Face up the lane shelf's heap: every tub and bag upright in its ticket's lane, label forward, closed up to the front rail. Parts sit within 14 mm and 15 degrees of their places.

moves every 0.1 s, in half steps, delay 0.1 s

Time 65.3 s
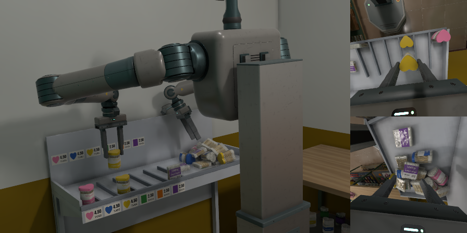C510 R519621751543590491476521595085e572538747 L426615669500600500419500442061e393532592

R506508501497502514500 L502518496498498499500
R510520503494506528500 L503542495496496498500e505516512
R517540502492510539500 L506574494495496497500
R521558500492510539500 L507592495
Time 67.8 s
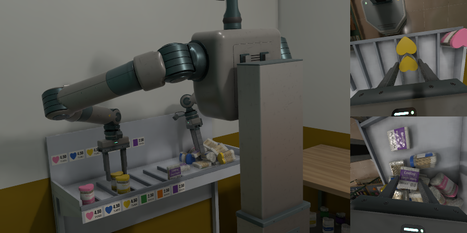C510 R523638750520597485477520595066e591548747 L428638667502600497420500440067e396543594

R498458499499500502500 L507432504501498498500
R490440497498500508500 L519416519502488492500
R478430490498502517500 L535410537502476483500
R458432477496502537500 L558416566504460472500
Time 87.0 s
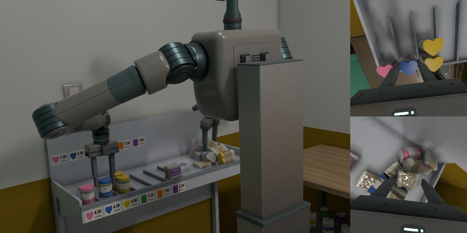C510 R536635767498595532556474579088e620547744 L419638644499600499583501556061e398554564

R501500498500500500497 L503502495500500500506
R501498498
R501498498500500500497
hold
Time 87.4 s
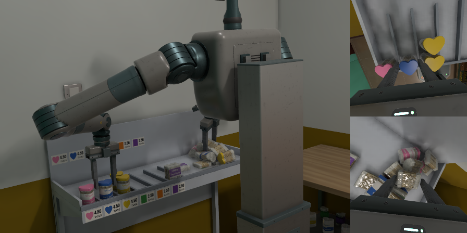C510 R536635768498595532556474579082e620547744 L419639643499600499583501556067e398554563

R501498498500500500497
hold
R501498498500500500497
hold
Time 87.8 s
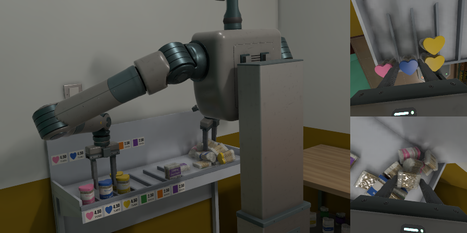C510 R536635768498595532556474579076e620547744 L419639643499600499583501556067e398554563

R503498499500500500497
hold
R503498499502500501497 L503496499
R502494496 L503488499
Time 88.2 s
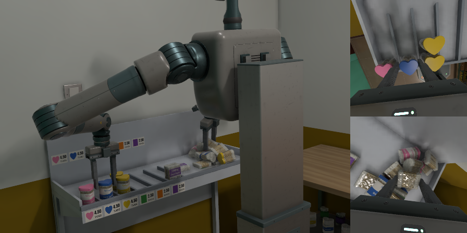C510 R536635768498595532556474579075e620547744 L419639643499600499583501556067e398554563

R502488496 L503476499
R502476496 L502454501
R501462494499500502497 L504434502501504498500
R495446488495500504500e505470507 L512422516504512493500
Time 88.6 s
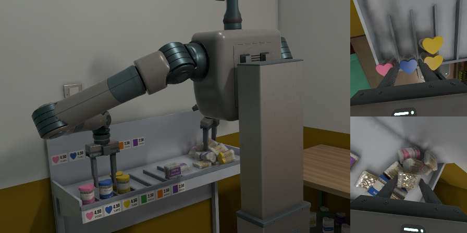C510 R536633767497594533556474579075e621546744 L419635644499600499583501556067e397551563

R486434479490502510500 L525420534509524487500
R465440465479504525500 L544434561514540478500
R442452448467506539500 L558450582521556470500
R423468436454508550500 L570462597525566466500
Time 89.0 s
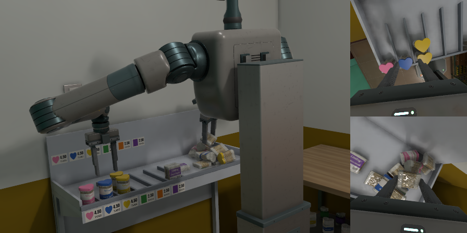C510 R533624764490596527558484580075e624541744 L423623650507600504590492543067e396548566

R409474428445508559500 L573466604530570466500
R405476423439508562500 L576466607536570467500
R403474422436508563500 L577466606540570467500
R403470422435508560500 L577466606544568469500
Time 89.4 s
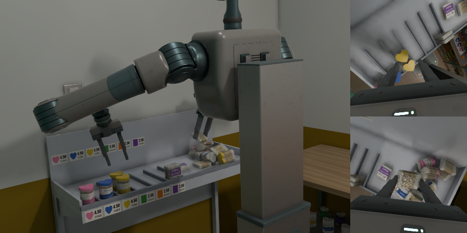C510 R519621752462592499560526576075e629545742 L435618666529595513596471504067e397552575

R403468422432508559500 L577466606548566471500
R404468425429506555500 L574466606553564474500
R406468426427502554500 L572464605557562474500e524540565
R409466428428500549500 L572464605561558476500
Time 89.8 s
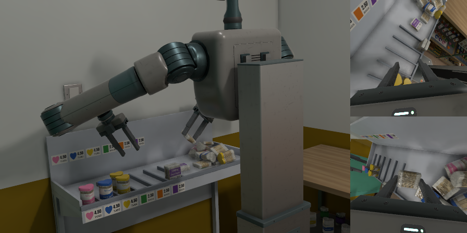C510 R504616740436570469548568555075e628555738 L447613684550584522583461461067e400558586

R415464431429498548500 L572462605563556477520
R428466440438496539500 L573462604566552479500
R446472453451496532500 L572462603570548481500
R466482470469498520500 L571462600571544482500
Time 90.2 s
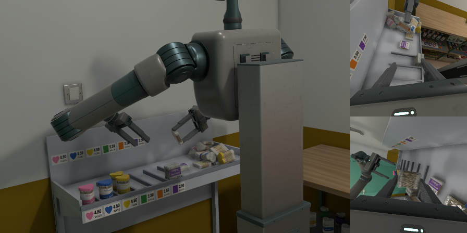C510 R491611729423537447528593525075e619571732 L458607701568567529561471426087e406566597

R484490482484500512500 L568462596571540482500
L560466583562534486500
L547472564550526488500
L531482540533514493500
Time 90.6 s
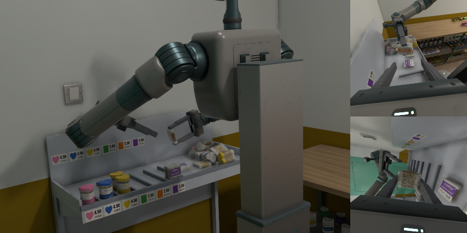C510 R488610727421526444521597515075e617575730 L468601716580548534540498409087e415574608

hold
L504496505507502499500
hold
hold
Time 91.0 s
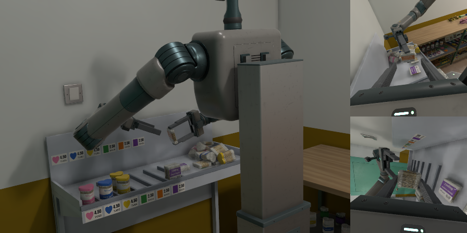C510 R488610727421525444521597515075e617575730 L471600720583543536536507407087e417575611

hold
L507494499497498510500
L514488503490498522500
L524480506485498540500
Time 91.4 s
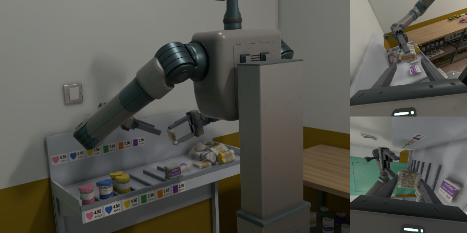C510 R487610727421526444521597515075e617575730 L472600720581547535536507407087e416574611

L534472509479498555500
L538468509476496565500
L540464510475496571500
L537462511474496573500
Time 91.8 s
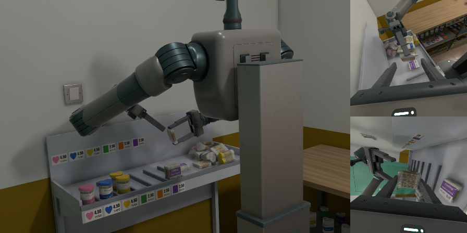C510 R487610727421526444521597515075e617575730 L477596722561574529535507407087e412559622

L535460510475496571500
L527464508478496561500
L522472505483496548500
L516496504488498530500
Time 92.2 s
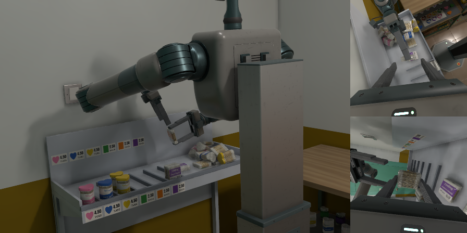C510 R488610727421525444520597515075e617575730 L483590724531593519535507407087e417543640

L516522504494498515492
L516548504
L515560506
L517560507
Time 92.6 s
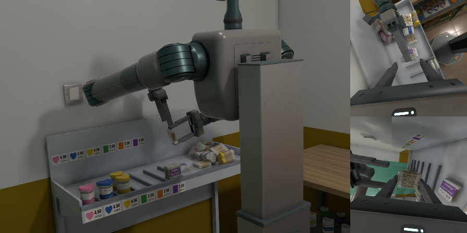C510 R488610727421526444521597515075e617575730 L485596725525596516535507407079e421543645

L516554509
L513546505
L510536503
L504522500
